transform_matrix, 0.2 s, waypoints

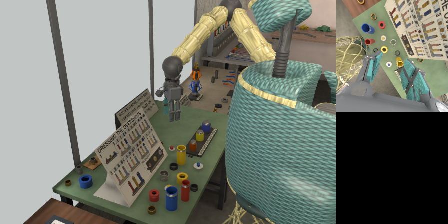R 494 1 374, 1 0 -100, 84 -54 1, 58. Base. Camera -237 1031 1064, 52 -71 -47, -81 -59 0
matrix: 0.539 0.843 0.009 0.494 0.843 -0.539 -0.002 0.001 0.003 0.009 -1.000 0.374; gripper: 0.058
base: 0.000 0.000 0.000

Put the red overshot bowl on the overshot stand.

matrix: 0.360 0.933 0.009 0.469 0.933 -0.360 0.000 0.017 0.004 0.009 -1.000 0.331
